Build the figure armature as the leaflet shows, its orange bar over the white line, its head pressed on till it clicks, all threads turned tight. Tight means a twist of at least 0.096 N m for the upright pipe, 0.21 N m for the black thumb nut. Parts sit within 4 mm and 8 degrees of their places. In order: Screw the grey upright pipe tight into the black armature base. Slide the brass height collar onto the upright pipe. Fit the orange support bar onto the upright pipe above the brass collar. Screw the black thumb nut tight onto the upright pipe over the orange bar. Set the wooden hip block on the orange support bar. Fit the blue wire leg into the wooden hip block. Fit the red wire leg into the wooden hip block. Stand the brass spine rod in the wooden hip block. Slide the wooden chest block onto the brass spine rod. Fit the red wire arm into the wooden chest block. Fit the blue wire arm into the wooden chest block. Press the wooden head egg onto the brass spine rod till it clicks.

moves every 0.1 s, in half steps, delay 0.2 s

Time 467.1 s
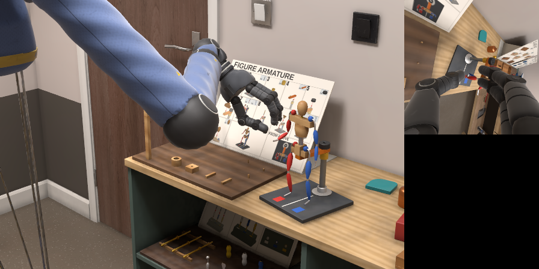C521 R544659684565572474562431463027t500474676i515524678m485525678e490615571

R528524494471490522500
R529524490475492523500
R528524485479492522500
R528524480483494517500
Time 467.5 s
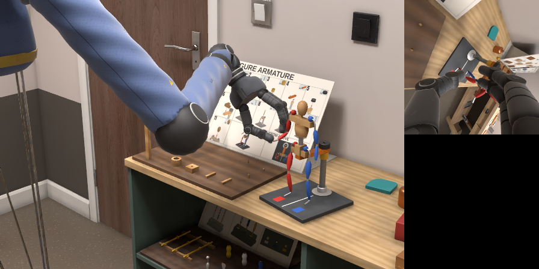C521 R550666683556574464575436484027t500474676i515524678m485525678e485622579

R528518477489496512500
R522516477493496507500
R515510481
R510504487
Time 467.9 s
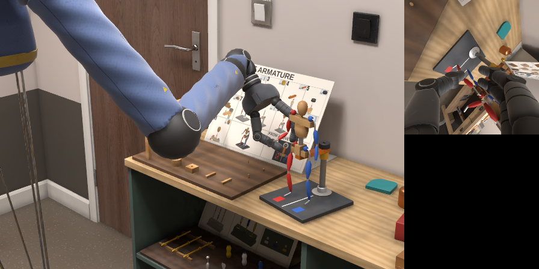C521 R556671678548577458583444493027t500474676i515524678m485525678e481627584

R503500494
R499498499
hold
hold
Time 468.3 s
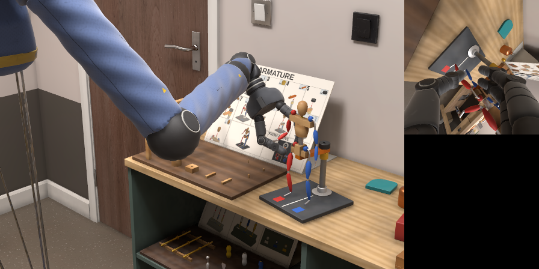C521 R558673676548577457583445494027t500474676i515524678m485525678e480627583

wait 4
R504502493
R510508484
R511510480
R511508483
R510506487503500500500
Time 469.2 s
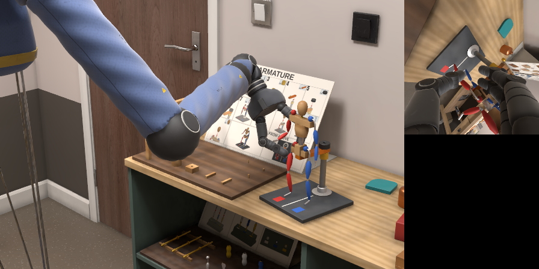C521 R559674674548577457583445494027t500474676i515524678m485525678e480627581

R507504490
R503500491
R501498493
R501498496
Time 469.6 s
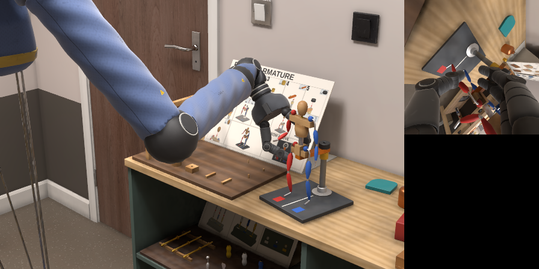C521 R562676671548577458583445493027t500474676i515524678m485525678e479627579

R500498497
hold
hold
hold
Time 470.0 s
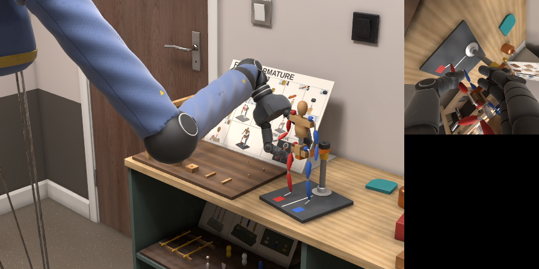C521 R562676670548577458583445493027t500474676i515524678m485525678e479627578

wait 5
R499496499
R500496497
R500498497
R499498496
hold
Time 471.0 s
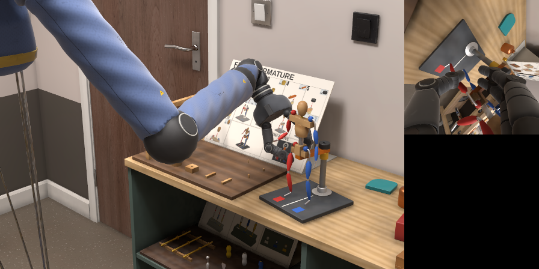C521 R563676670548577458583445493027t500474676i515524678m485524678e479627578

R500496497
R500496497m500501501
hold
hold
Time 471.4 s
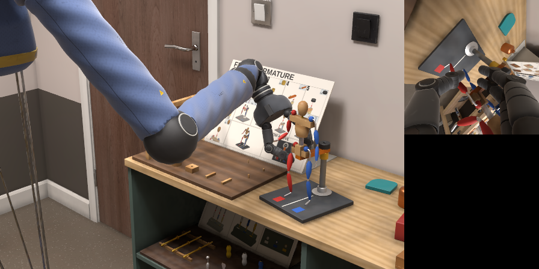C521 R563676669548577458583445494027t500474676i515524678m485523677e479627578

Rm500503501
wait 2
R496498501m500504501
R494498503m500504502
R496498504
R496496504
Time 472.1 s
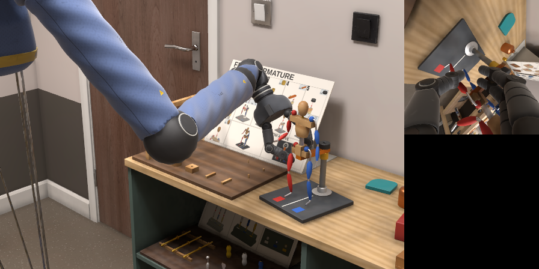C521 R563676669548577458583445494027t500474676i515524678m485523678e479627578

hold
Rm500501500
Rm500499499
hold
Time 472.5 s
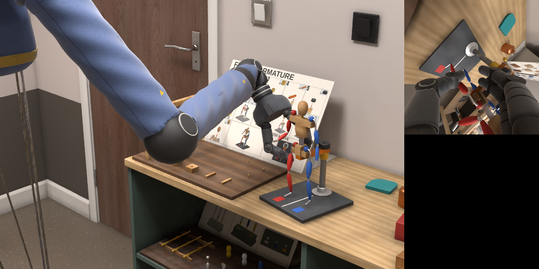C521 R562676670548577458583445493028t500474676i515524678m485525678e479627578

Rm500498499
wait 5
R486488514t500494500i500507500m500506500
R474480530
R461472543
R457466548500500497500i500502500
R447456549503500491500t500499500
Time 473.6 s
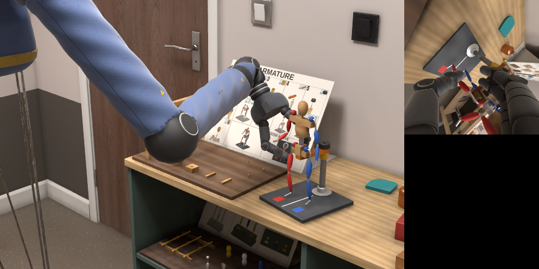C521 R560675673548577458583445493035t500470677i515528678m485528678e479627580

R440448548505498486500
R440446539508496483500
R447450529511496483500
R461462518511498486500
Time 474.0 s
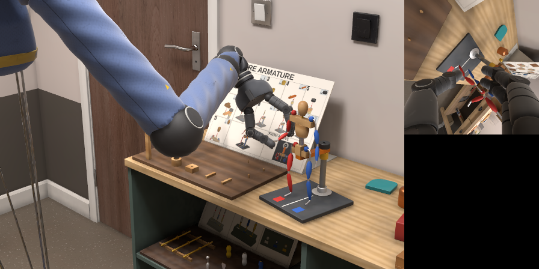C521 R549665684554574461579439493040t500468677i515530678m485530678e484623583

R473474513507500490500
R486486506
R493492504501500499500
hold
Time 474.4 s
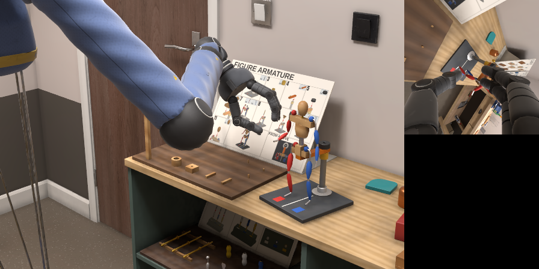C521 R542659688562571466573432490040t500468677i515530678m485530678e488620581

hold
hold
hold
R497498500
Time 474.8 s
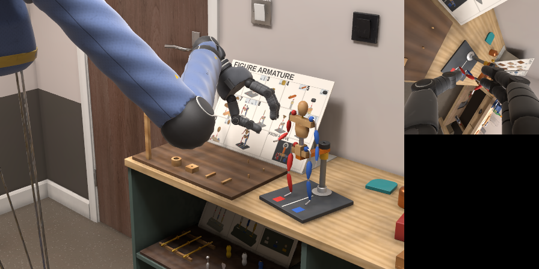C521 R541658688562571467573432490040t500468677i515530678m485530678e488620581

hold
hold
hold
hold
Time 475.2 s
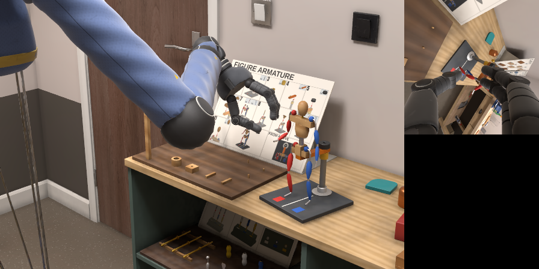C521 R541658688562571467573432490040t500468677i515530678m485530678e488620581

hold
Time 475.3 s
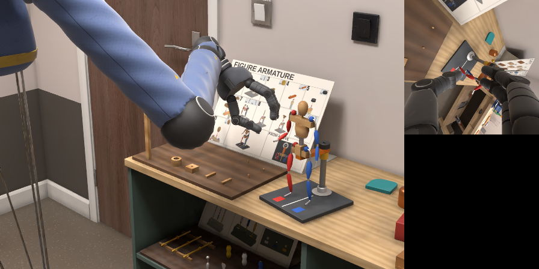C521 R541658688562571467573432490040t500468677i515530678m485530678e488620581

hold
hold
hold
hold
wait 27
done
